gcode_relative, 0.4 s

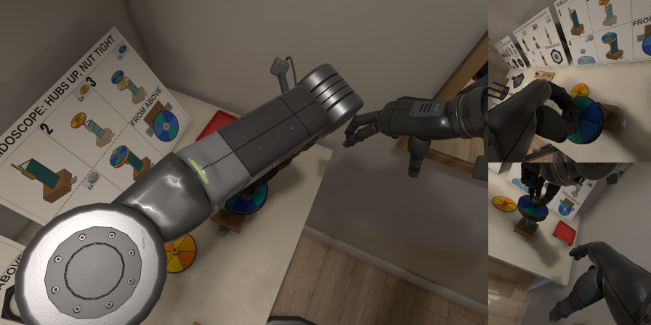R 413 -268 245, 0 0 -100, 83 56 0, 96, tips 15 -12 123, 23 106 124, 6 106 125, -10 41 66, -22 39 60. L 472 -34 206, 0 0 -100, -6 -100 0, 17, tips 14 -31 124, 24 -64 125, 6 -63 125, -10 -43 56, -22 -42 50. Base. Camera 256 49 691, 46 -18 -87, -37 -93 -1

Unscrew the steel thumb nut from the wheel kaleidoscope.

T2 G91 G1 X0.2 Y-1.1 Z-0.4 A0.0 B0.1 C-0.9 S3.2
T2 M100 (thumb) -3.2 10.4 3.4
T2 M100 (index) 0.7 -6.5 2.3
T2 M100 (middle) -0.7 -4.2 2.3
